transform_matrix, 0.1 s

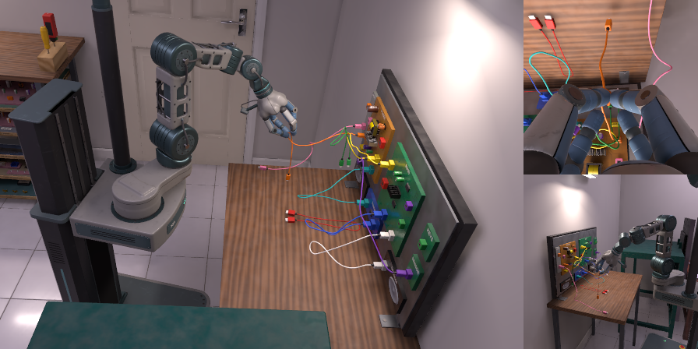R 458 370 247, 57 5 -82, 51 76 40, 20, tips 0 -14 159, 11 0 158, 0 26 158, -25 0 157. Base. Camera 528 -918 1068, -9 78 -62, 98 18 9
matrix: -0.644 0.509 0.571 0.458 0.647 0.760 0.052 0.370 -0.408 0.403 -0.819 0.247; gripper: 0.020; thumb: 0.000 -0.014 0.159; index: 0.011 0.000 0.158; middle: 0.000 0.026 0.158; ring: -0.025 0.000 0.157
base: 0.000 0.000 0.000

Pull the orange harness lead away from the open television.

matrix: -0.646 0.508 0.570 0.457 0.647 0.761 0.054 0.367 -0.407 0.403 -0.820 0.232; gripper: 0.016; thumb: 0.000 -0.010 0.158; index: 0.007 0.000 0.156; middle: 0.000 0.026 0.157; ring: -0.026 0.000 0.157
